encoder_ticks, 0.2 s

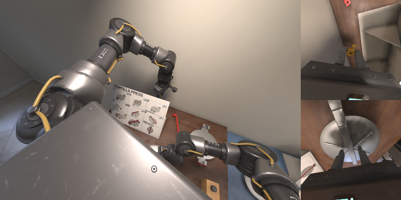R joints 58 -4 -111 106 -59 -29 66, 207 76 36, -20 28 -94, -82 -57 0, 42. L joints 99 32 -121 100 -67 -2 -124, 533 289 196, 5 10 -99, -98 19 -3, 27. Torso joints 909. Base. Camera 110 47 749, 49 38 -78, 62 -79 0
2706,2006,785,3252,1375,1713,2795,42,3179,2408,670,3186,1284,2030,638,27,909,0,0,2048

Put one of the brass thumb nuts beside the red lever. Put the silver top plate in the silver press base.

2694,2008,779,3238,1388,1708,2774,42,3179,2408,670,3186,1284,2030,638,0,909,0,0,2048
